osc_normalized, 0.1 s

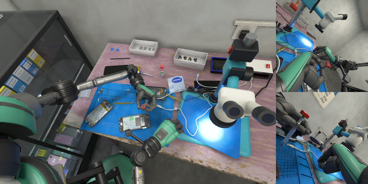R 514 85 48, 61 10 -79, 76 24 61, 0, tips 14 39 124, 22 48 125, 4 50 125, -12 51 122, -28 53 109. L 428 186 95, -65 -74 -14, -75 66 3, 0, tips 17 -37 106, 19 -54 107, 6 -46 62, -10 -43 56, -22 -42 51. Camera 362 -77 694, 13 52 -84, 88 -45 -15

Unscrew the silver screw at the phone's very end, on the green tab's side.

[0.000, 0.000, 0.000, 0.000, 0.000, 0.000, 1.00, 0.000, 0.000, 0.000, 0.000, 0.000, 0.000, 0.000, 0.000, 0.000, 0.000, 0.000, 0.000, 0.000, 0.000, 0.000, -0.005, 0.002, -0.001, 0.004, 0.003, -0.094, 0.99, 0.000, 0.000, 0.000, 0.000, 0.000, 0.000, 0.000, 0.000, 0.000, 0.000, 0.000, 0.000, 0.000, 0.000, 0.000]
